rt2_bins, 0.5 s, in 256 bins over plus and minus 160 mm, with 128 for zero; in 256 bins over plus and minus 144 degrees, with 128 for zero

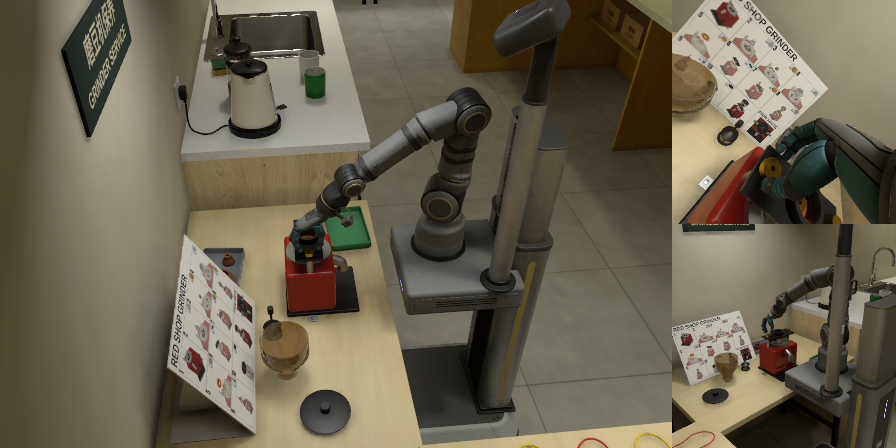R 413 73 232, -1 1 -100, 100 -5 -1, 33, tips 13 16 105, 20 62 105, 5 62 106. Base. Camera 433 1270 1252, -6 -78 -62, -100 8 -1

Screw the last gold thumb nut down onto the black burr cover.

0 127 129 128 128 128 163 151 128 128 128 128 128 128 128 128 128 128 128 128
